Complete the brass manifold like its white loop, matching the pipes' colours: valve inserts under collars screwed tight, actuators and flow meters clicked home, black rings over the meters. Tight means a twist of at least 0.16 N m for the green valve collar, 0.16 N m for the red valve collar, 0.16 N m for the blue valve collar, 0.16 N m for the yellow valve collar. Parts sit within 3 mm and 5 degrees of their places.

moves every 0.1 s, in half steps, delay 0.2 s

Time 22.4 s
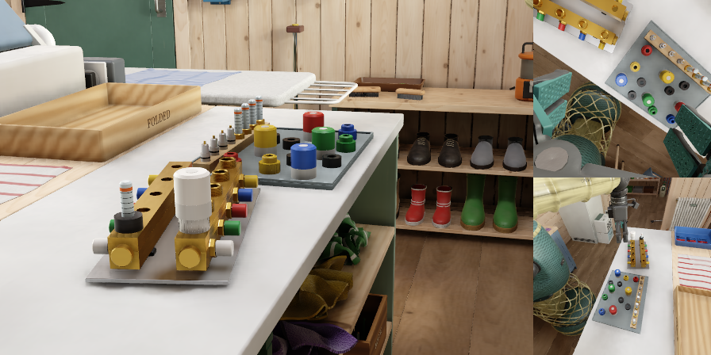C516 R502504537499600500496500600112e578443630

hold
B500500494
B500500479
B500500461
R503498505 B500500449
B500500446
B500500453
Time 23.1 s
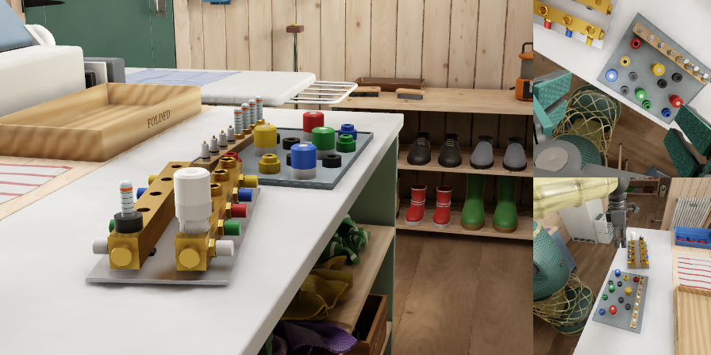C516 R504504550499600501504499600112e585443635

B500500468
B500500486
R498500494
hold
R499500498
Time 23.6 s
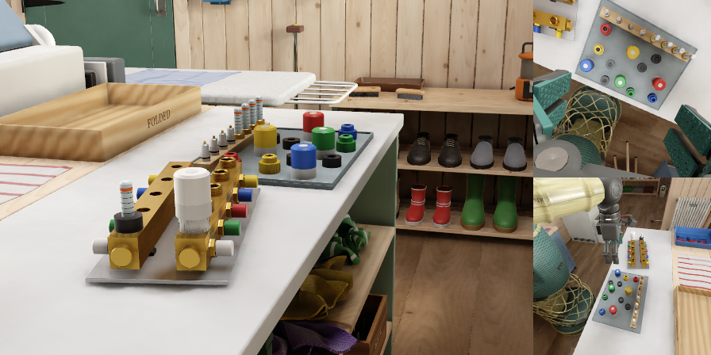C516 R510504569499600500516500599112e603443645

hold
hold
hold
hold
hold
R489508494500500500460
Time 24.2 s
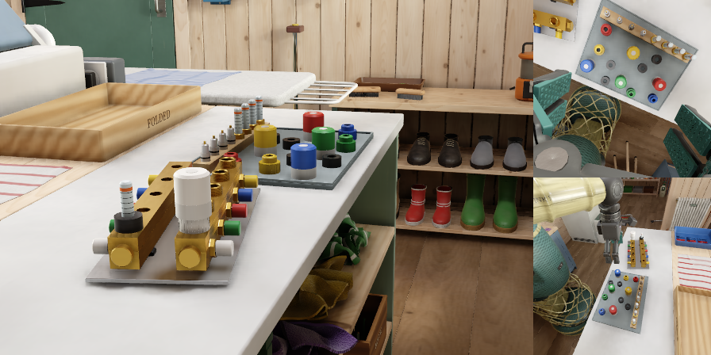C516 R510504568499600501516500599112e602443644

R476518488499500498460
R459534482499500498460
R448548477500500500460
R441562476500502500465e438518473
R438570473e434524474
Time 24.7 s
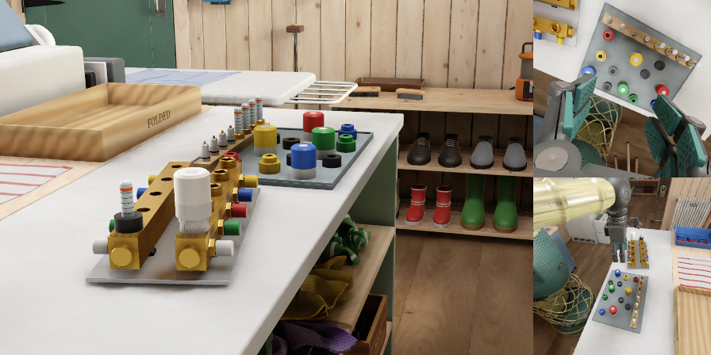C516 R503509566500600500516500599063e597443641

R436576473e435524470
R439578474e437526471
R445580474e438530473
R446582476e440532472
R448584477e444534472
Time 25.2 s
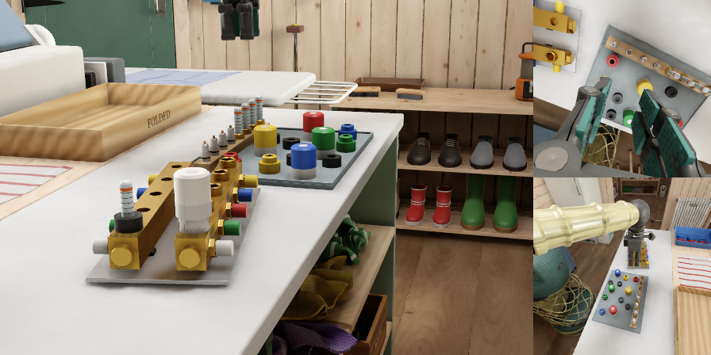C516 R486529559501600500517499599036e580449633

R453584479e448534475
R464578484499502503500e456532481
R474568489e464528486
R484552493e475522490
R492540495e483516494
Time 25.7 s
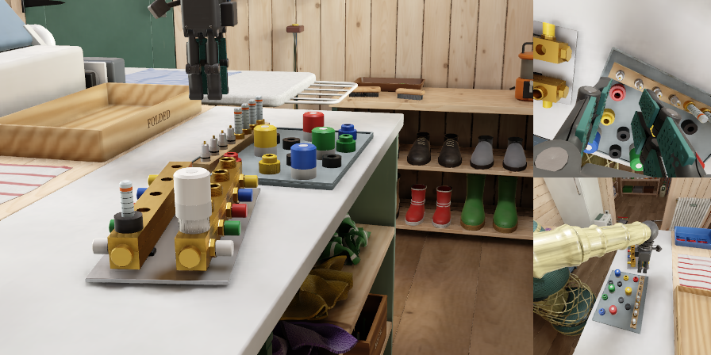C516 R474551554501600500517500598036e564458625

R497526497e489510498
R499516498
hold
hold
hold
